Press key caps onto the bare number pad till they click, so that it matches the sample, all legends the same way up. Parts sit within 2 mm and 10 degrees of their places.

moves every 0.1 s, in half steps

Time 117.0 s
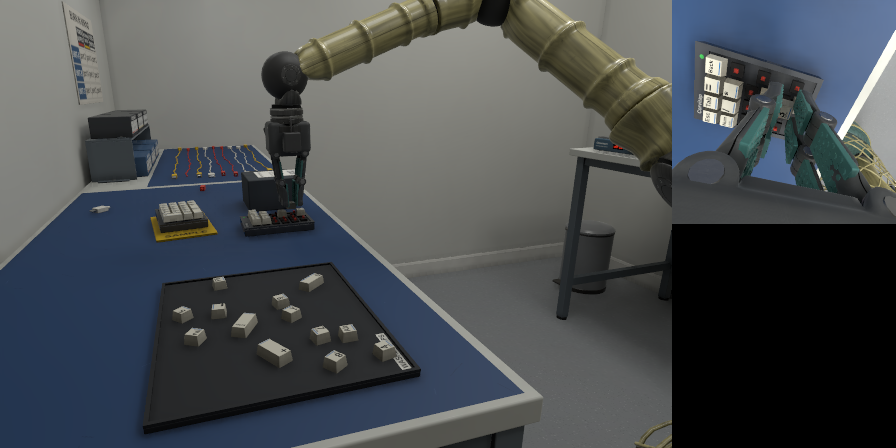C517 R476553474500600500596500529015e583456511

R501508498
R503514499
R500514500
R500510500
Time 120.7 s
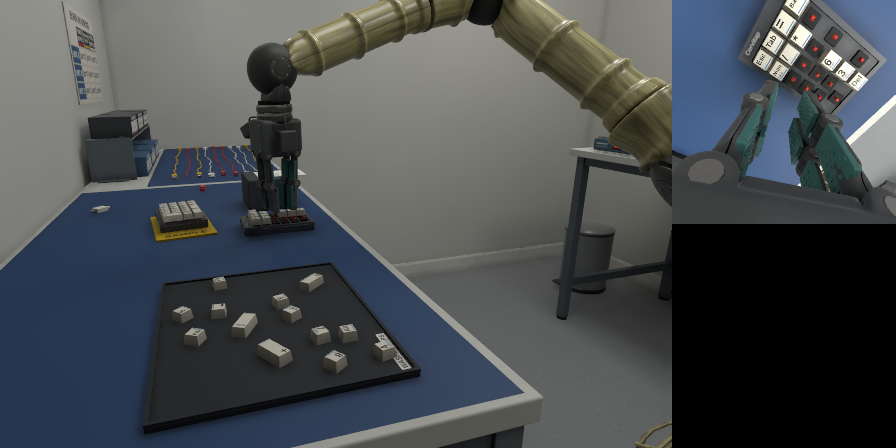C517 R472550454500600500578500563024e576457505

R502498380500418500500e459510469
R502500374500414500500e454514463
R500500373500412500500e452516458
R502500374498412499500e451518455
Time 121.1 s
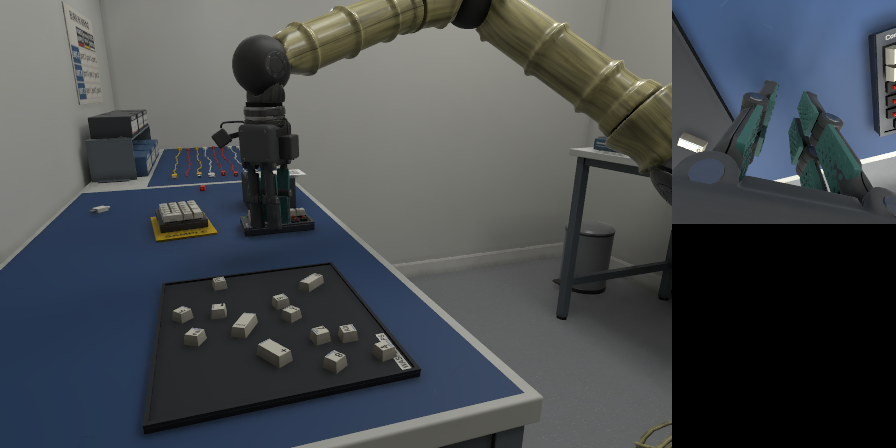C517 R472550426500600501522499597024e566459497

R502500374498414499500e451518451
R501500376500414500500e448520445
R502502374500412500500e448522441
R502504374498412499500e449526439
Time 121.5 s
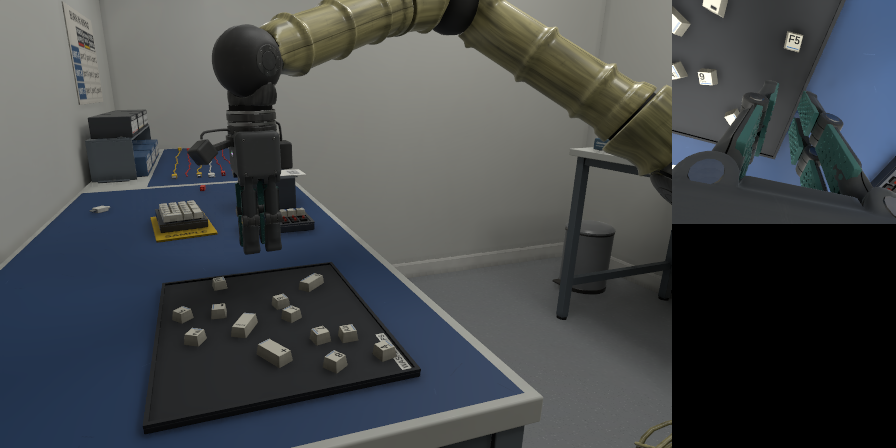C517 R472550398500600501457499590024e555463484

R501506376498414499500e450528435
R501512382498418499500e451530433
R503518387500422500500e455534435
R504522403500432500500
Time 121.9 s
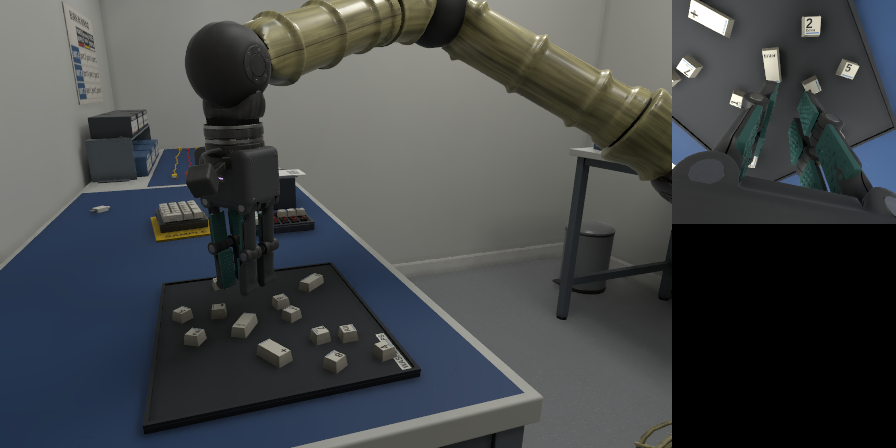C517 R472553376500600501416500554024e543470469

R502522419498444499500
R502518441498458499500
R500514461499472502500
R500510478499484502500e490514492
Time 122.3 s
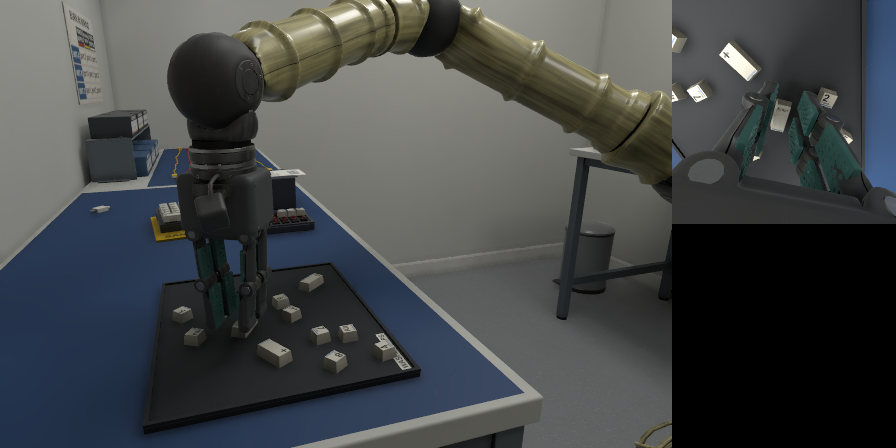C517 R472557361500600501402500521024e538474459

hold
R501502498498498499500
hold
hold
hold
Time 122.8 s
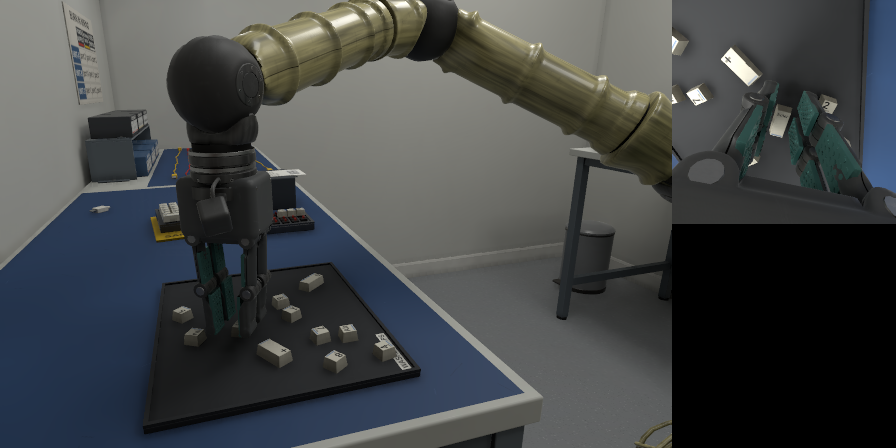C517 R473557360500600500402500519024e537476459

R499504502
R497510503
R497512503
R500510500
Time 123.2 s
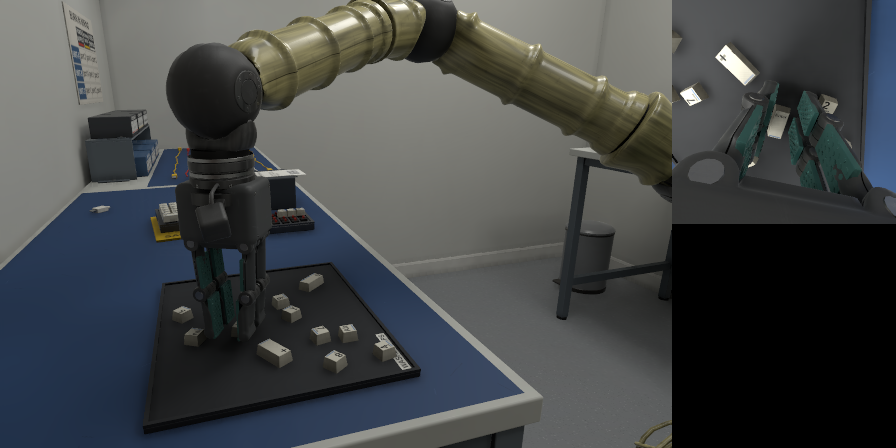C517 R472559361500600500402500520024e537477459

R503506499
hold
R500500500
hold
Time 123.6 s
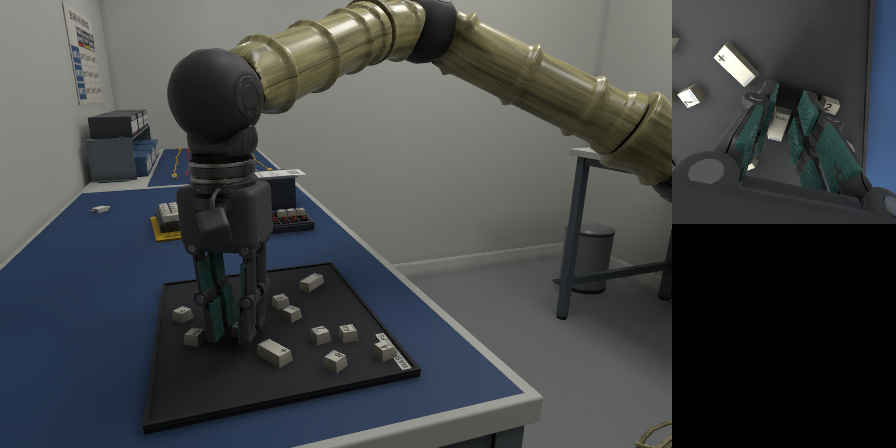C517 R472560361500600500402500520024e536477459

R500500500500500500476
hold
hold
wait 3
R500498500
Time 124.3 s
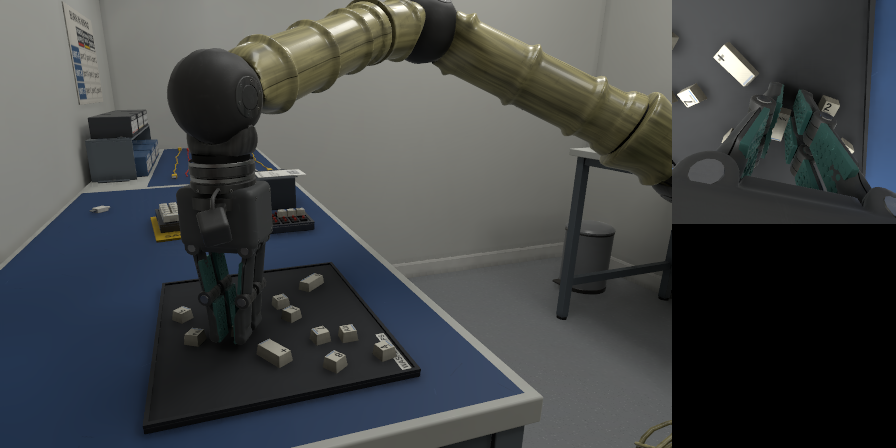C517 R472560361500600500402500520014e536477459

R500492500
R500484500500502500500
R500470511500504500500
R501458530500508500500
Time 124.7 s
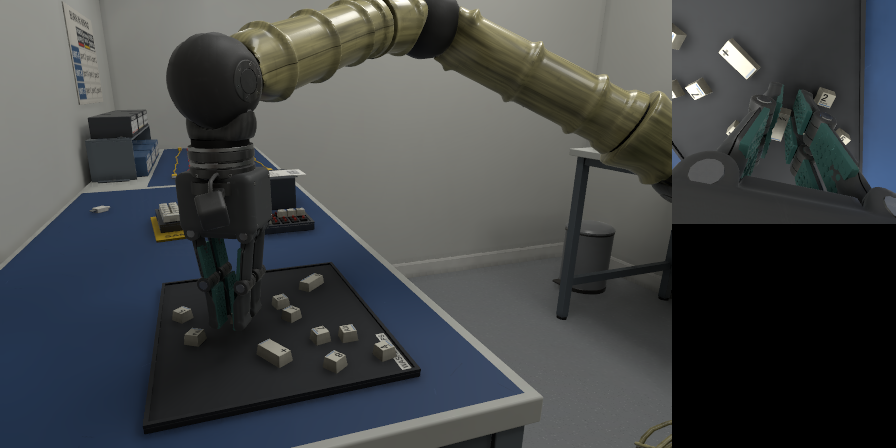C517 R472555363500600500402500522014e538475460

R501456563500516500500e525480551
R499464594500524500500e531484574
R497478617500530500500e538486588
R497492628500534500500e541492591
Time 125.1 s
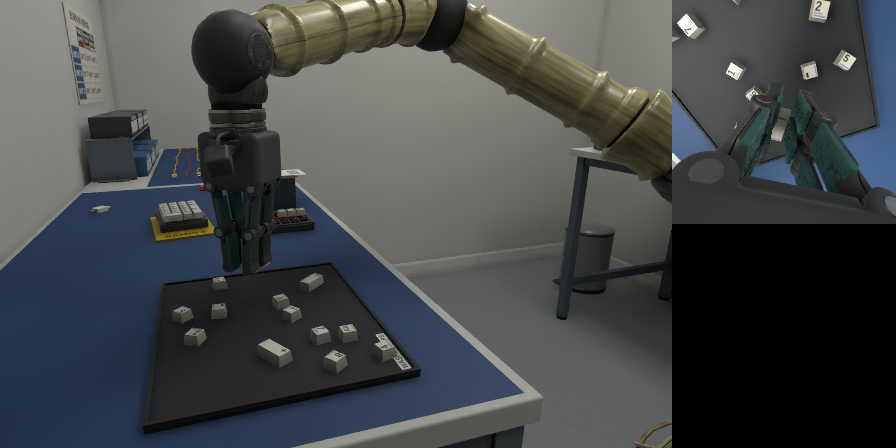C517 R472549381500600500407500537014e545471475

R498498632500536500500e544496590
R499498635501534498500e547498587
R499498633503534499500e547502583
R498500632502536501500e548504579
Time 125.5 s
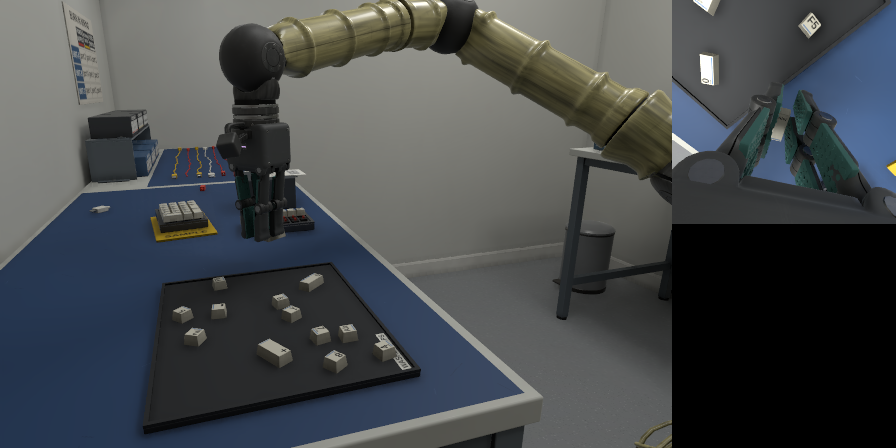C517 R472549411500600499421500561014e556471495

R498500632502536501500e550506575
R498498632501534498500e549508571
R498500632501534498500e549512567
R498500632502536501500e550514565
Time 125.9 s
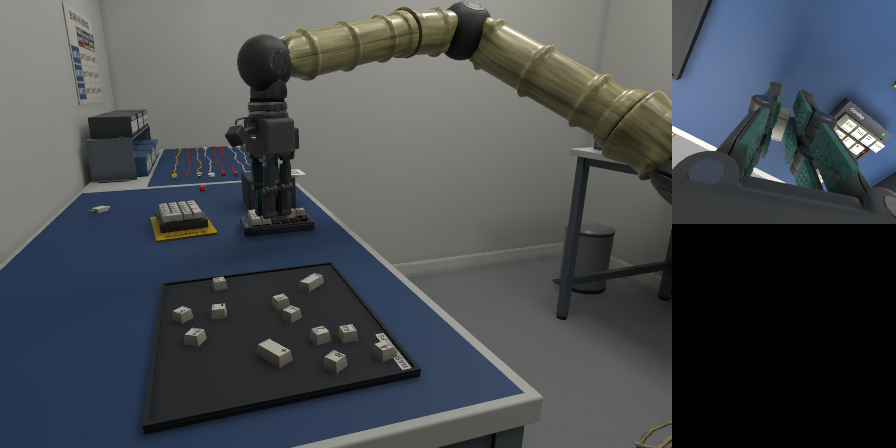C517 R472549440500600499440501580014e567473511

R499504629502534501500e546516559
R498506620502532501500e542516551
R498512603503528499500e534516539
R499512585501522498500e526516532
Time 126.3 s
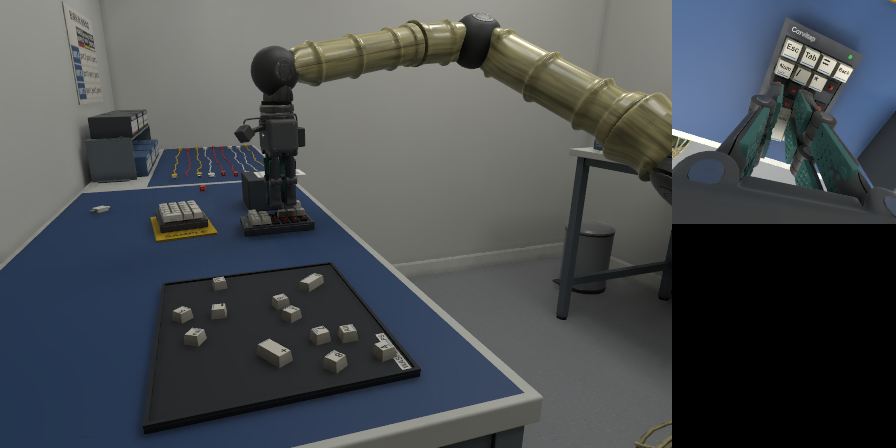C517 R472551467500600499461501592014e577477523

R499508562502516501500e519512523
R499508540502510501500
R498504521502506501500
R499500508
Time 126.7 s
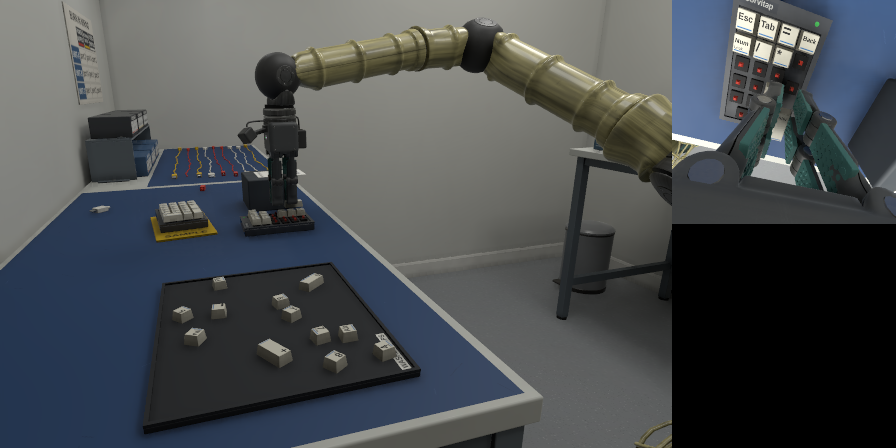C517 R472553477500600500470500595014e580479527

R502498501500502500500
hold
hold
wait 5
R500506500
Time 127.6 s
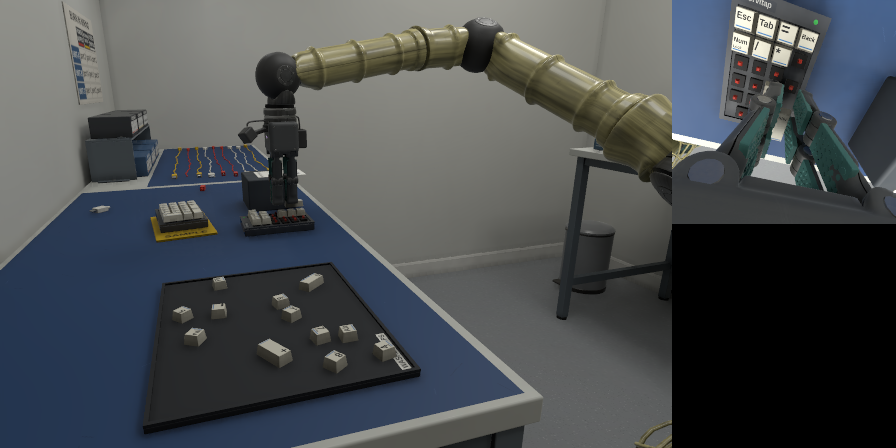C517 R472553478500600500471500596014e581479527

R499514502
R499516502500498500500
R500510500
R501504498
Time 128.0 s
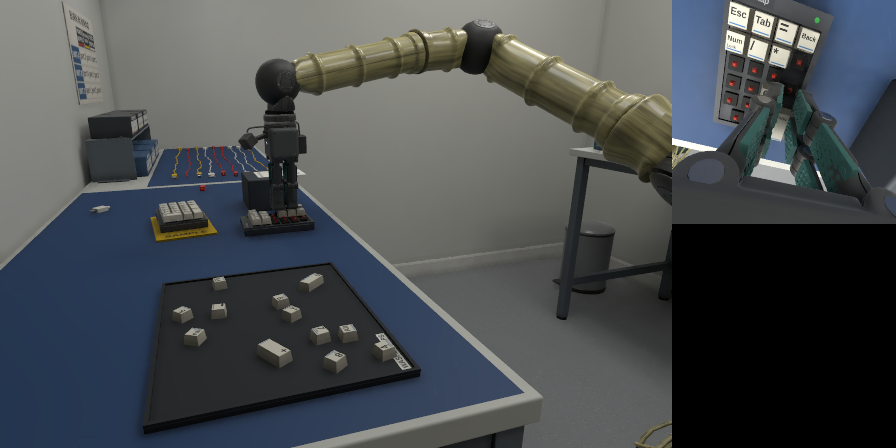C517 R472555478500600500470500595014e580480527

hold
hold
R501500498500500500510
hold
hold
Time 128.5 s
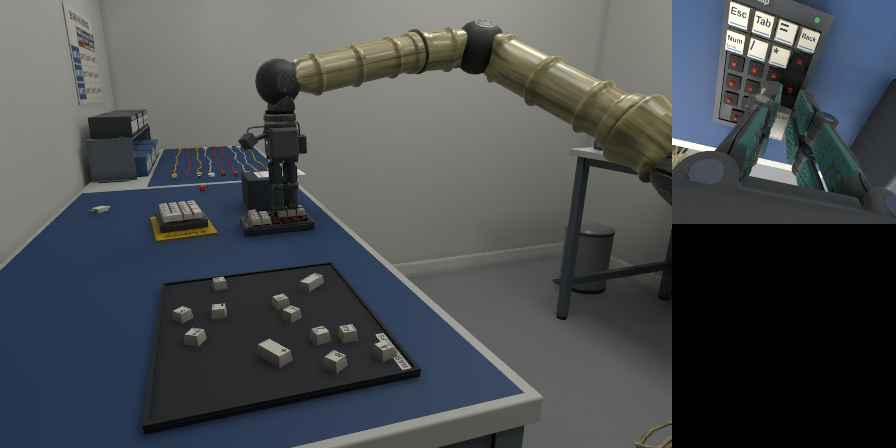C517 R472555478500600500470500595023e580480527

hold
hold
hold
R501498496
R503492493
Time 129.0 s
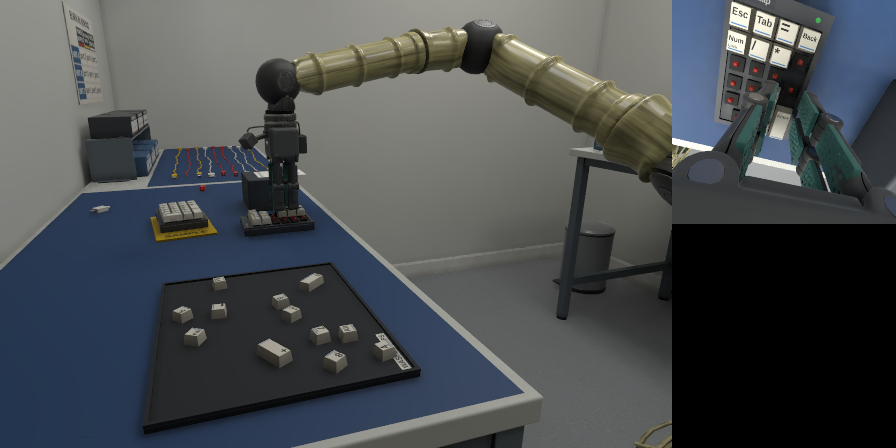C517 R472555478500600500470500595024e580480527

R507490488
R512492479
R512498479
R508502486
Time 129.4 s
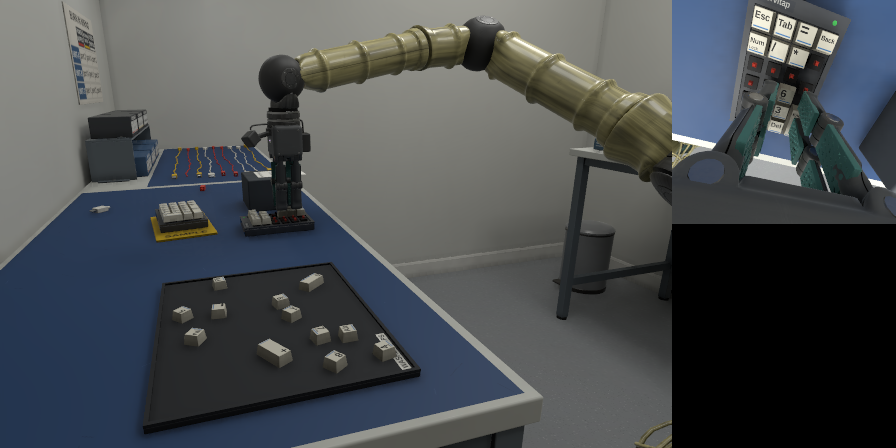C517 R474554474500600500470500595024e581478527

R505512493
R503522499e496512505
R500520500e496512505
R500520500e497510503
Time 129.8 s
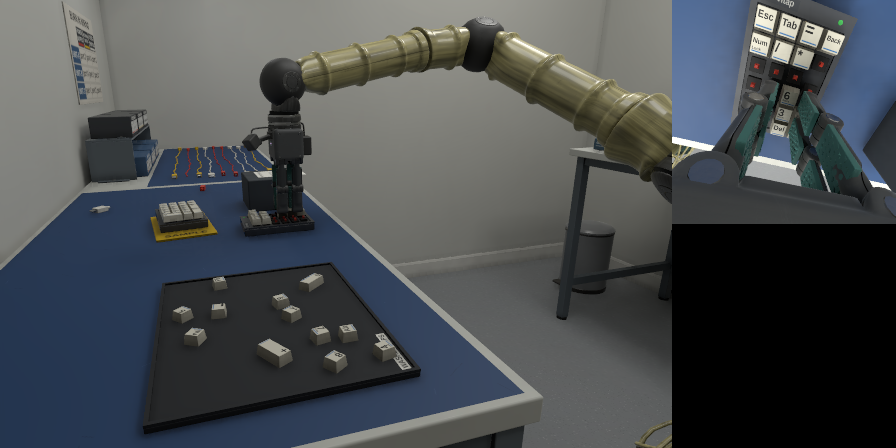C517 R474555474499600500470500595024e580479527

hold
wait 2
R500514500
R501506498
R503492488498496499500
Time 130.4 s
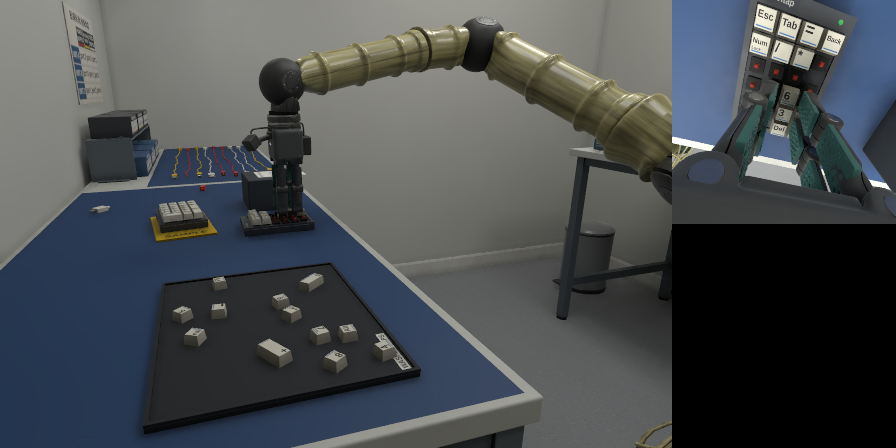C517 R474555474500600501470499595025e580479527

R503476471498486499500
R504470439497472501500e489488485
R509476411497458501500e477490476
R510488392500448500500e464490465
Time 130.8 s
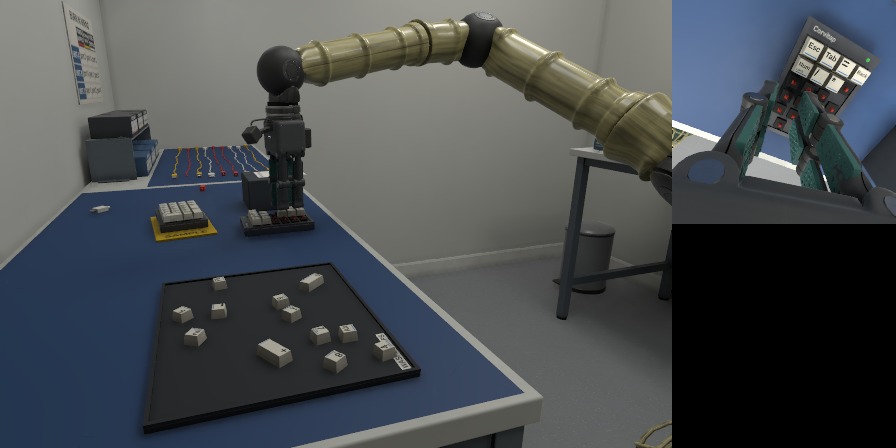C517 R475551461500600500451500587024e577476523

R510496381500442500500e457490455
R510500375500438500500e453490449
R511500373500438500500e452494447
R511500373498440499500e451494444
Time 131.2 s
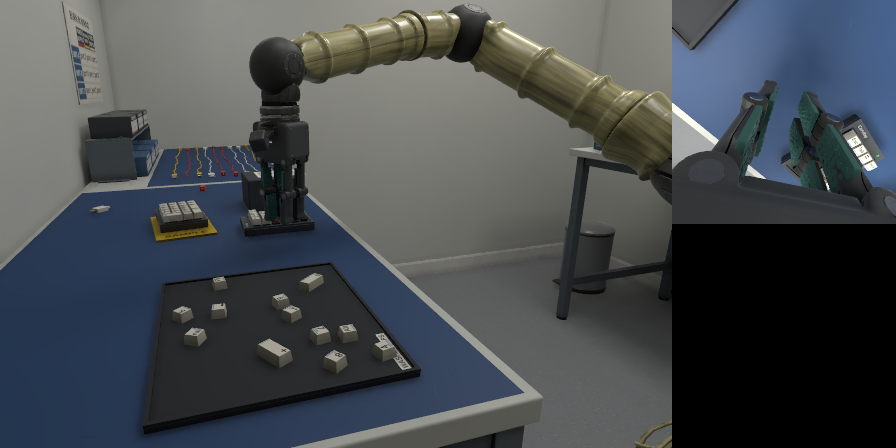C517 R477550434500600501417499556024e567474512

R512500376498440499500e450498442
R511498378500440500500e451498438
R510502375500440500500e450502431
R510500375498438499500e451504429
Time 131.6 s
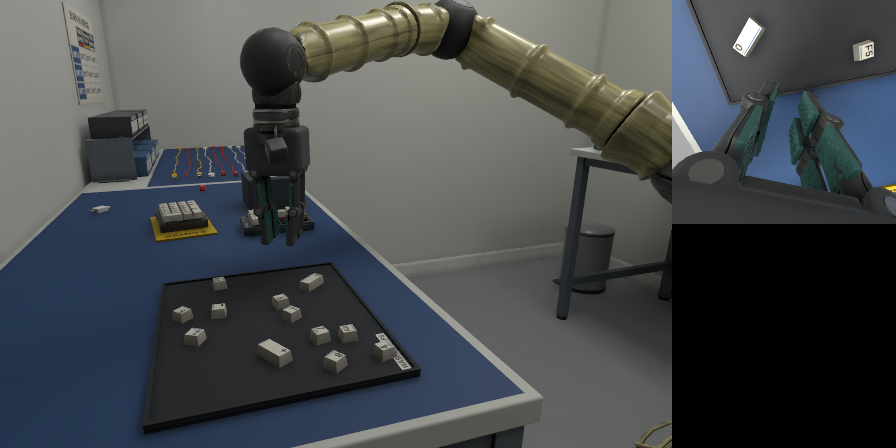C517 R479550407500600501401500512024e555473497

R510500375498438499500e453506428
R512502376497440501500e453508422
R512506376497440501500e454512420
R510512381500442500500e455516418
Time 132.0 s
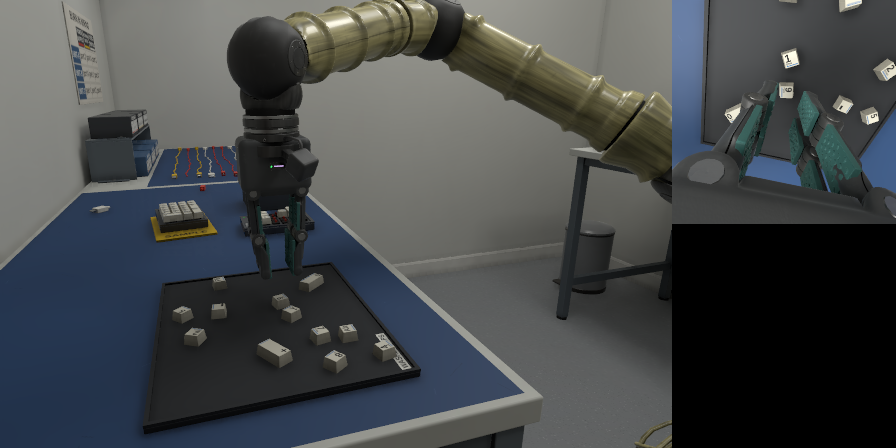C517 R482551379500600500406500465024e545475480

R510518388500446500500e459520419
R508522402498452499500e465522430
R508520419497460501500e473520442
R506518442497472501500e480518458
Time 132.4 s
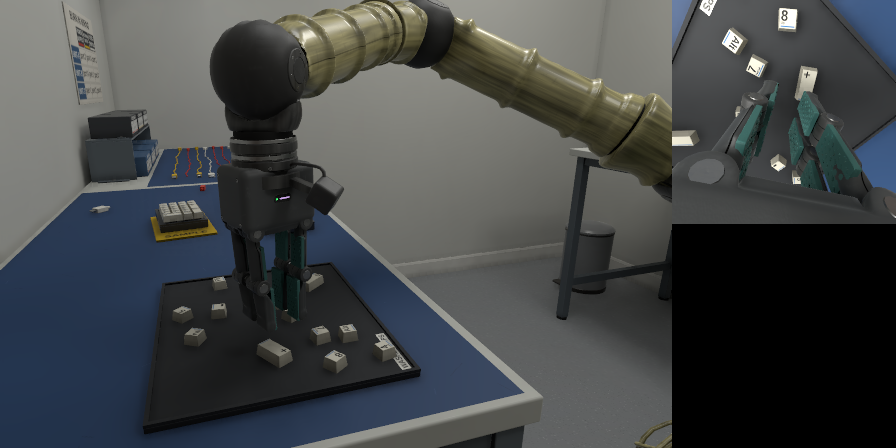C517 R483555357500600500425500434024e536479463

R505514461500482500500e486514471
R502508479500490500500
R499504491499496502500
hold
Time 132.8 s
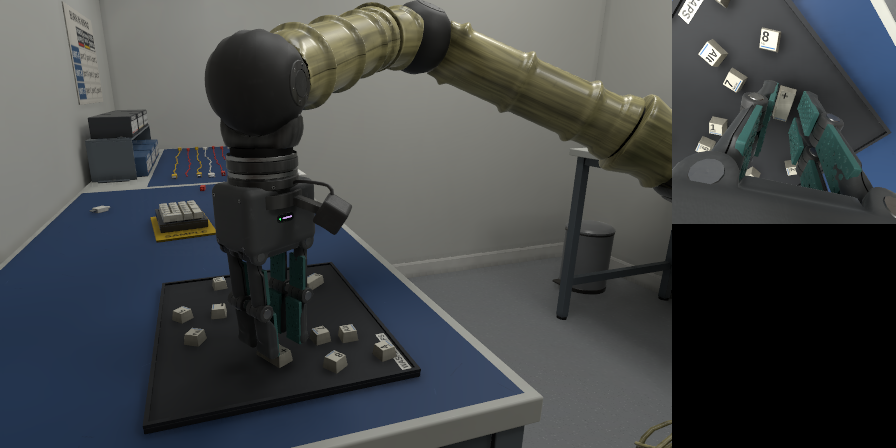C517 R484557352500600500432500427024e534481459

hold
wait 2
R502500501
hold
hold
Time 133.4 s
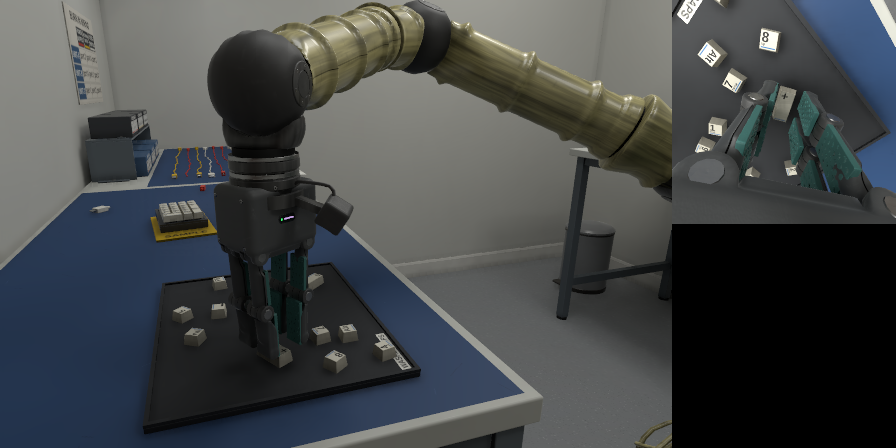C517 R484557352499600500432500427024e534481459

hold
R499506502
R499512502500498500500
R500512500
R500510500499500497500
